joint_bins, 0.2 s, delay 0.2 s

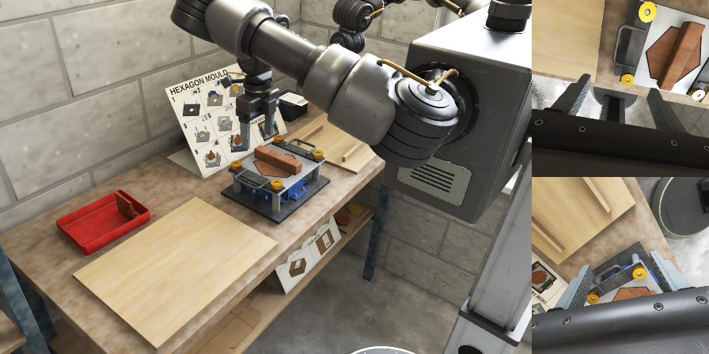R joints 105 30 -114 114 -70 5 100, 479 -219 217, 0 0 -100, -95 31 0, 80. L joints 109 13 -114 101 -67 14 1, 510 106 251, 0 0 -100, 6 -100 0, 80. Torso joints 860. Camera -144 808 786, 55 -62 -57, -74 -67 1

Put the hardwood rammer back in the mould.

done
